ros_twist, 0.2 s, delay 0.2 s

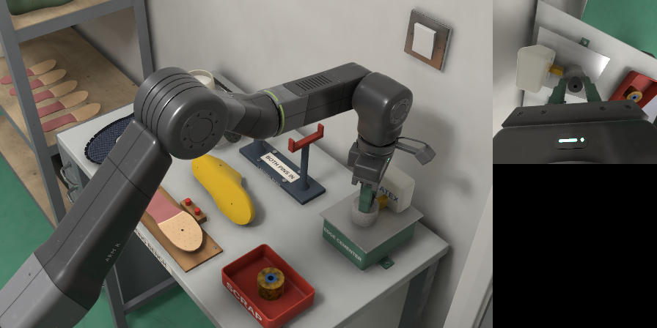R 631 -389 126, 0 0 -100, -100 3 0, 35. Base. Camera -232 -529 953, 69 31 -66, 41 -91 -1

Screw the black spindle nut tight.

twist: {linear: {x: 0.003, y: 0.000, z: -0.001}, angular: {x: 0.01, y: 0.00, z: 0.98}}
gripper: {position: 0.020}
cmd_vel: {linear: {x: 0.000, y: 0.000}, angular: {z: 0.00}}
